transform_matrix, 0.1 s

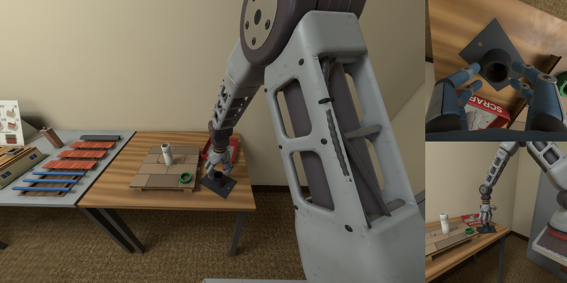R 755 168 872, 0 0 -100, -31 95 0, 54, tips 18 -35 146, 18 35 147, -18 36 147, -18 -35 146. Base. Camera 294 191 1406, 80 1 -60, 1 -100 0
matrix: -0.950 -0.313 0.003 0.755 -0.313 0.950 -0.003 0.168 -0.002 -0.004 -1.000 0.872; gripper: 0.054; thumb: 0.018 -0.035 0.146; index: 0.018 0.035 0.147; middle: -0.018 0.036 0.147; ring: -0.018 -0.035 0.146
base: 0.000 0.000 0.000

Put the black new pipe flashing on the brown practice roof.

matrix: -0.950 -0.313 0.004 0.755 -0.313 0.950 -0.003 0.168 -0.003 -0.004 -1.000 0.854; gripper: 0.041; thumb: 0.018 -0.027 0.146; index: 0.018 0.026 0.147; middle: -0.018 0.027 0.147; ring: -0.018 -0.027 0.146
